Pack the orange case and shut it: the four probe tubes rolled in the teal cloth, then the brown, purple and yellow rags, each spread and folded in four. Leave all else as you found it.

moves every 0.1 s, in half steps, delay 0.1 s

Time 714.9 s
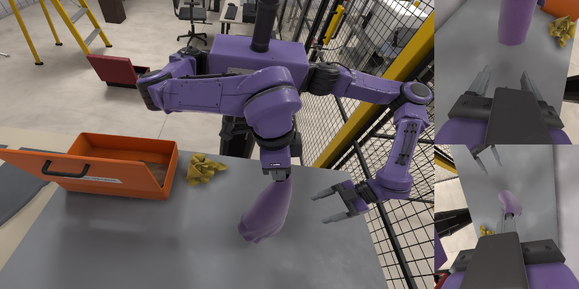C552 R541599305534594495486500401002e466584359 L592660310427567487483500599067e671604388

hold
hold
hold
hold
hold
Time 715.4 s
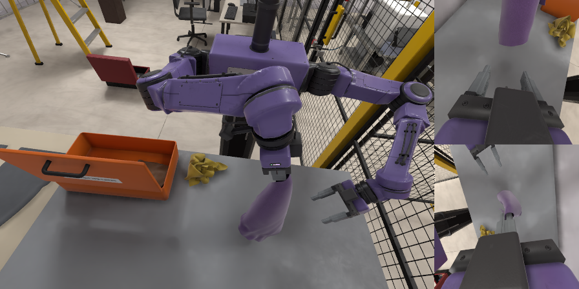C552 R541599305534594495486500401002e466584359 L592660310427567487483500599067e671604388

hold
hold
hold
hold
hold
hold
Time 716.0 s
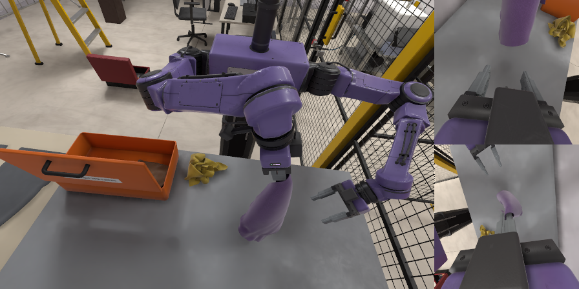C552 R541599305534594495486500401002e466584359 L592660310427567487483500599067e671604388

hold
hold
hold
hold
hold
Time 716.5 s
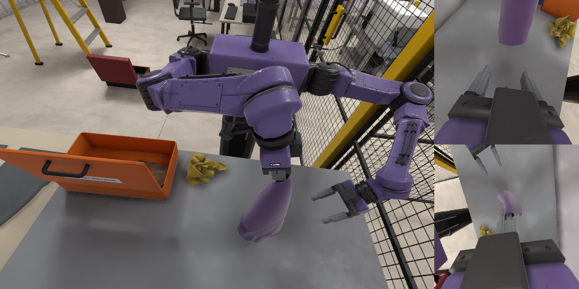C552 R541599305534594495486500401002e466584359 L592660310427567487483500599067e671604388

hold
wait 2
R500500500500504500500
R500500500502508501500
R500500500503514499500
R500498500504518500500
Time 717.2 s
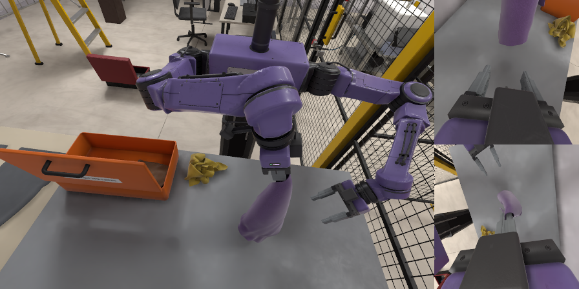C552 R541599305534594495482501402002e466583359 L592660310427567487483500599067e671604388

R500500500505526498500
R500498500507534499500
R500500500508538497500e491494505
R500498500508540497500
R500500500508540497500
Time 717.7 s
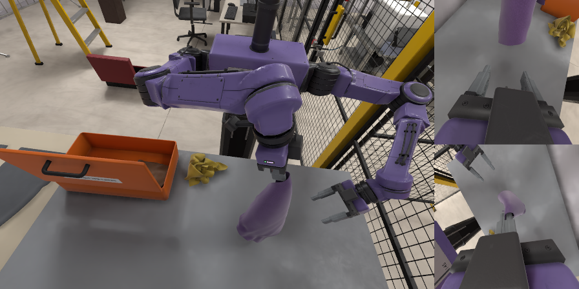C552 R542599305533594492461506408002e465581360 L592660310427567487483500599067e671604388

R499500502509538500500
R499500502509538500500
R500498500508538497500e496492503
R500498500508540497500 L500500500
R500500500508540497500
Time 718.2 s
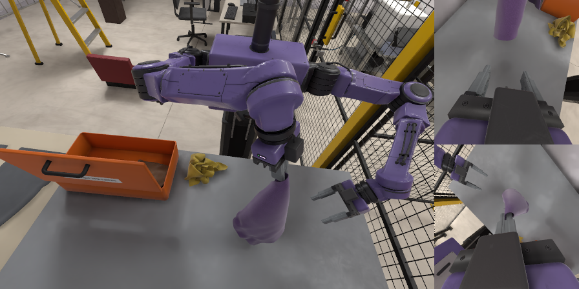C552 R542599305531594488435512425002e464578361 L592660310427567487483500599067e671604388

R498500499509540500500
R498500499509538500500
R499500502510538498500
R499498502508538497500e500488504
R500498500508540497500
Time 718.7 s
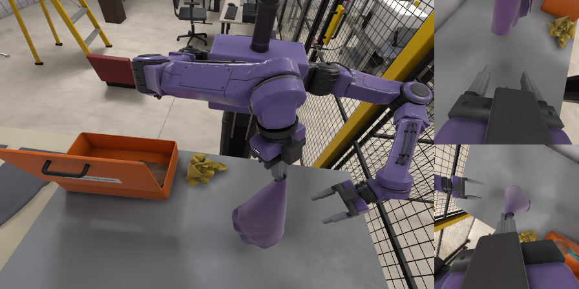C552 R542599305528595486415518450002e464574362 L592660309427567487483500599067e671604388

R500500500507540499500
R500500500507538499500
R499500502507538499500
R499498502508538497500e504486506
R499500502510538498500
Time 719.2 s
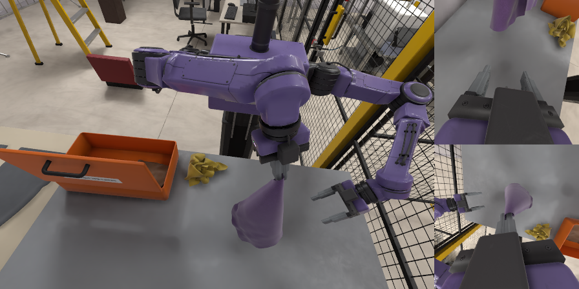C552 R542599305524595483404521482002e465570364 L592660309427567487483500599067e671604388

R499500502508534497500
R500500500507528499500
R500500500504520500500
R499498502503512499500
R497500501500506500500
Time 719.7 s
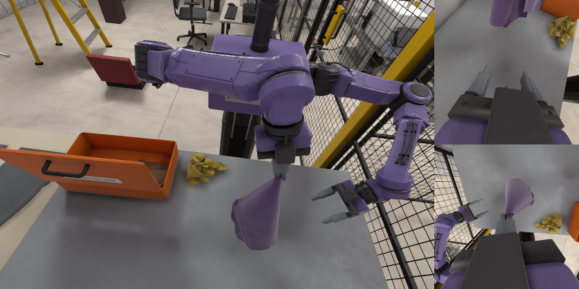C552 R542599305522596483403523503002e466568365 L592660309427567487483500599067e671604388

hold
hold
hold
hold
hold
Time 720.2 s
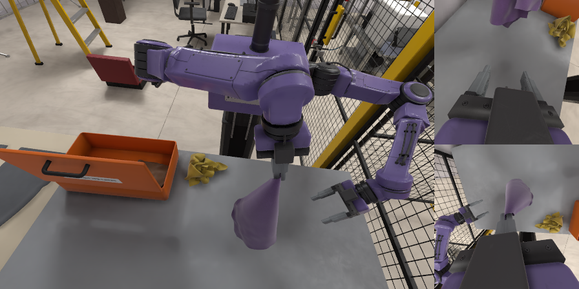C552 R541599305522596483403523503002e466567365 L592660309427567487483500599067e671604388

hold
hold
hold
hold
hold
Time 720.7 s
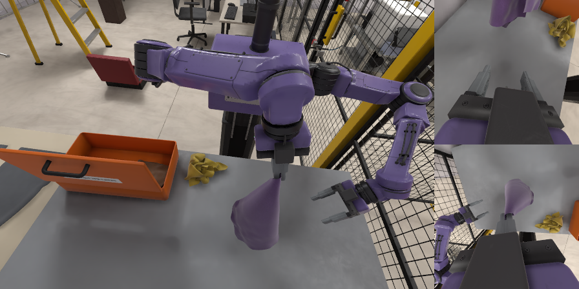C552 R541599305522596483403523503002e466567365 L592660309427567487483500599067e671604388

hold
hold
hold
hold
hold
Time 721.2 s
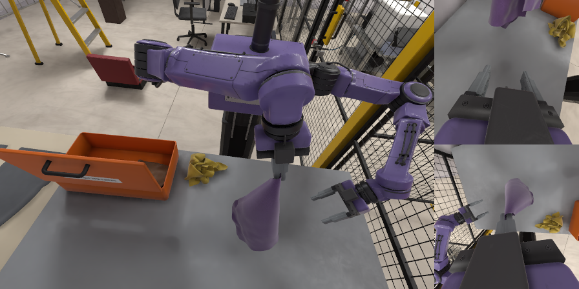C552 R541599305522596483403523503002e466567365 L592660309427567487483500599067e671604388

hold
hold
hold
hold
hold
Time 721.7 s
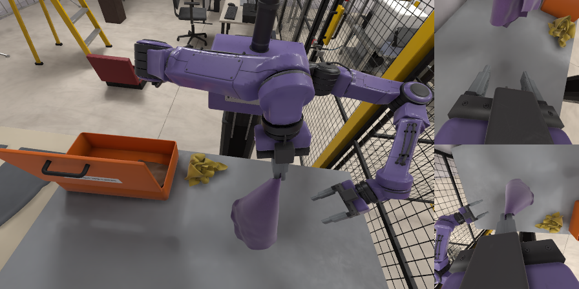C552 R541599305522596483403523503002e466567365 L592660309427567487483500599067e671604388

hold
hold
hold
hold
L497498501499500502497
R500498500500498500500 L493496501499502502500
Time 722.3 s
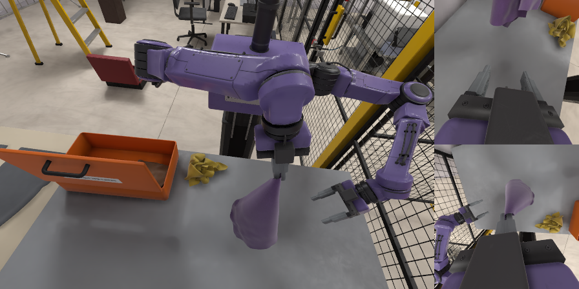C552 R541599305522596483403523503002e466567365 L592660309427567487483500599067e671604388

R500498500500494500500 L487494500500504504500
R500500500500490500500 L482490500500506504494
R500500500499486502500 L475488501499506506500
R500500500497482501500e499514493 L469484500499508506496
R500500500497480501500 L464482500500510509500
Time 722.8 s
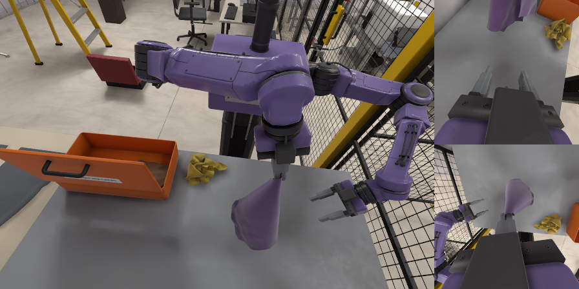C552 R541599305522596484403522498002e466568365 L589659310425565489486500599058e671603386

R500500500497480501500 L462480500500510509495
R500500500499480502500 L462482501500510509500
R499500502499480502500 L464482500498510508496
R499500502497480501500 L466482501500510509500
R500500500497480501500 L464480500499510511496
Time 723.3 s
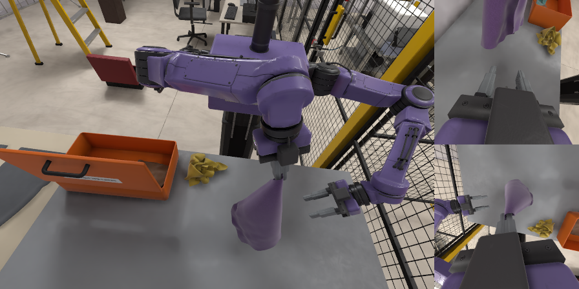C552 R541599305524596486404521482002e466570364 L581655310420560495494499600045e668603381

R500500500497480501500 L463482502499510511500
R500500500497480501500 L463482502498510508496
R500500500497480501500 L464482500498510508500
R497500501497480501500 L466480501500510509497
R499500502499482502500 L470484501500508509500e491506482
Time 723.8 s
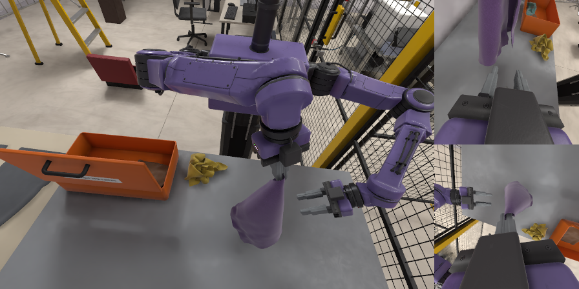C552 R542599305525596488408520465002e466572363 L572650310416553502503500600034e665602375

R500498500499486502500 L475486501499506506500
R502498501499490502500 L482492500500504504500
L488492501
R499500502498496499500 L493496501499502502500
L497498501
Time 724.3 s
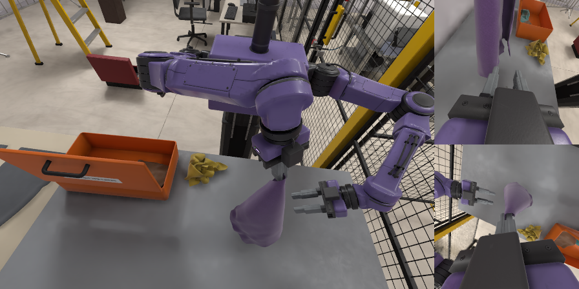C552 R542599305525596490411519457002e467573363 L567648310414550506507500600034e664602373

hold
hold
hold
hold
hold
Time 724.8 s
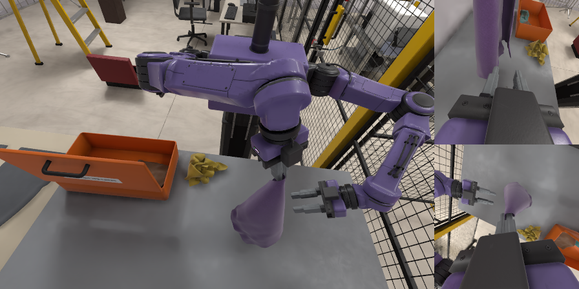C552 R541599305526596489412519457002e466573363 L567648310413550506507500600034e664603373

hold
hold
hold
hold
hold
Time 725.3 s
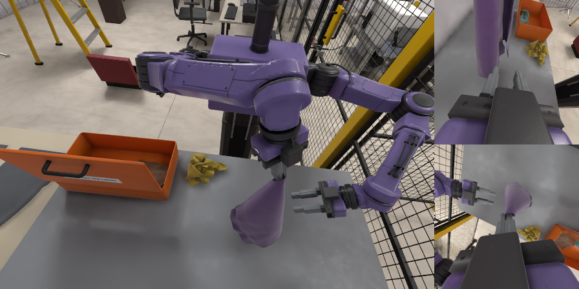C552 R541599305526596489412519457002e466573363 L567648310413550506507500600034e664603373

hold
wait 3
L497500501
L493500501501500503497
L486502502502500505500
L479502503501500507500
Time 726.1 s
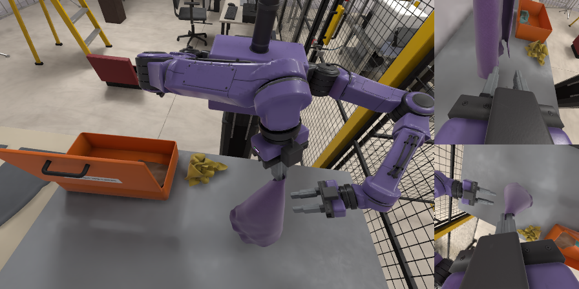C552 R541599305526596489412519457002e466573363 L566648310413548506507500600031e664603372

L471504506502500510500
L463504507500500513496
L459506507500500513500
L459506507501500512500
L459504507501500512500
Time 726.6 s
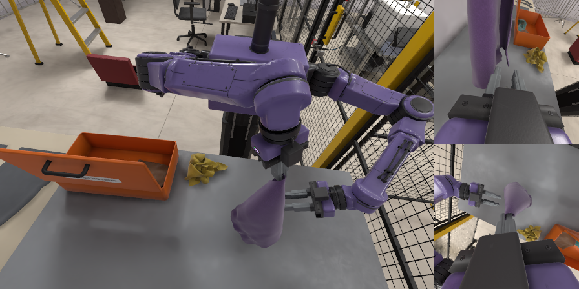C552 R541599305526596489412519457002e466573363 L559649311409541507507500600027e662604370

L460504505501498512500
L460504505501498512500
L460506505502500510497
L464506505500500509497
L472504502
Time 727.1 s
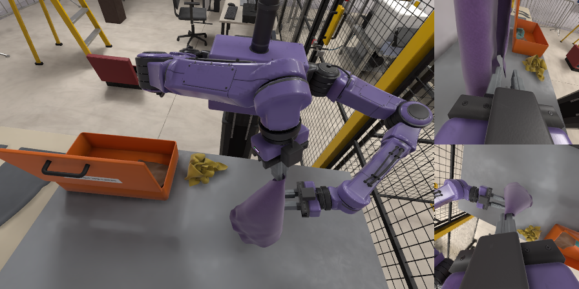C552 R541599305526596489412519457002e466573363 L549650312406533507507499600024e658607365

L481502502500500504500
L488500501
L493500501
hold
hold
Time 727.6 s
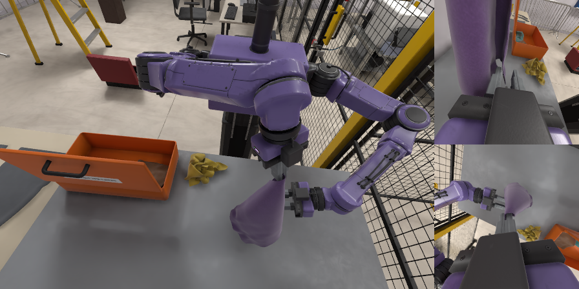C552 R541599305526596489412519457002e466573363 L546651313405531507507499600024e657608363

hold
L502500501500500500487
hold
hold
hold
L498500499500500500489
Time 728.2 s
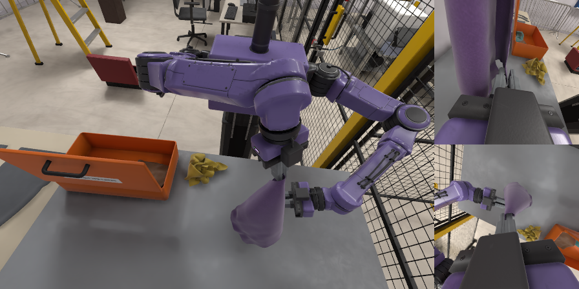C552 R541599305526596489412519457002e466573363 L546651313405531507507499600011e657608364

hold
hold
hold
hold
hold
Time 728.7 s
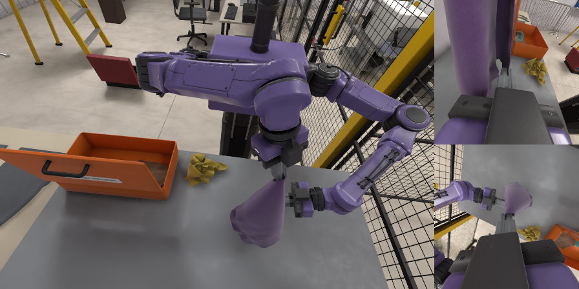C552 R541599305526596489412519457002e466573363 L546651313405531507507499600002e657608363

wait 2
R499500502500498500500 L503500504
R498500504500496500500 L507500503499500497500
R496500509500494500500 L514498507499500493500
R493500514499490502500e488506497 L520496510501500489500
R490500520499486502500 L526496515501502485500e514488518
R490502524500484500500 L534494517500502482500e518482522
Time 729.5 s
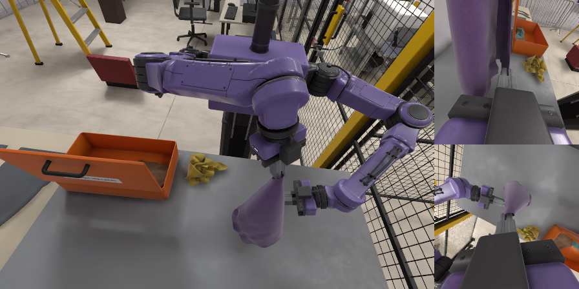C552 R541599307526596490414518453002e465573363 L549650314407535507507499600002e658607365

R489504528500482500500 L538494518501504480500e519482525
R489502528500482500500 L540490519501504480500
R489504528499480502500 L537490520502504479500
R489506528499480502500 L538490518502502479500
R490508529500480500500 L538490518500504478500
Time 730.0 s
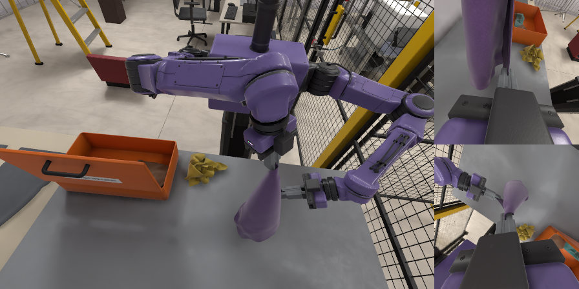C552 R538600313527596493421518441002e460575363 L558649318413549509509498600002e663603370

R490508529500482500500 L538488518499504479500
R490508529500482500500 L538486518501504480500
R490510529499480502500 L538484518502504479500
R490510529499480502500e484514501 L535484519502504479500
R492512530502480501500e485516499 L535484519502504479500
